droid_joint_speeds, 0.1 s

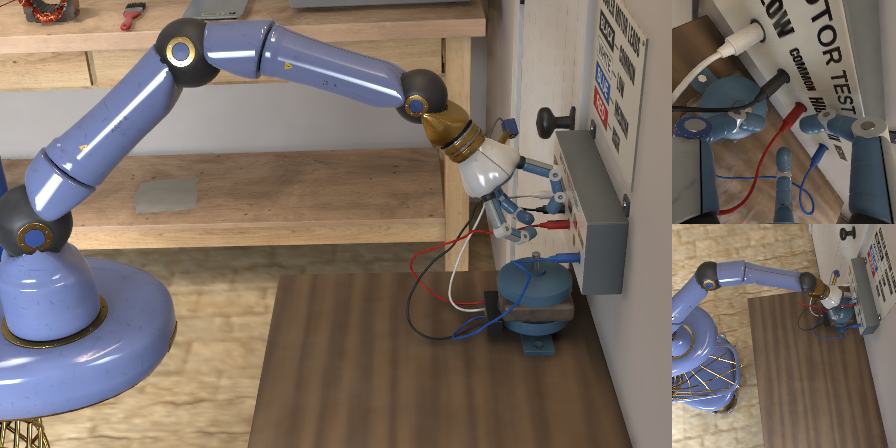R joints -21 44 -32 68 22 31 53, 790 -3 188, 66 -12 -74, 30 -86 41, 41, tips 0 -31 133, 23 13 133, -24 13 133. Torso joints 472. Base. Camera 592 -1231 885, -6 87 -49, 100 4 -6

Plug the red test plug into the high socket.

[-0.14, -0.27, -0.07, 0.28, -0.08, -0.01, 0.00, 0.70, 0.000, 0.003, -0.009, 0.000, 0.000, 0.000, 0.000, 0.000, 0.000, 0.000, 0.000, 0.000, 0.00]
